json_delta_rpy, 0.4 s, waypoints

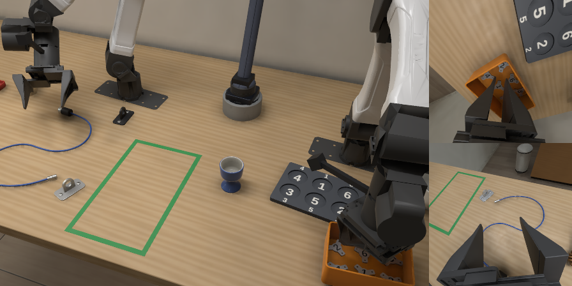R 303 -353 111, 67 40 -63, 56 -82 7, 75. L 339 331 56, 2 1 -100, -82 57 -1, 19. Camera 857 317 662, -69 -32 -65, -42 91 0

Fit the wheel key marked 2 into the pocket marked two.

{"left": {"position": {"x": 0.5, "y": -0.8, "z": -40.2}, "rotation": {"roll": -0.3, "pitch": 0.3, "yaw": -0.4}}}
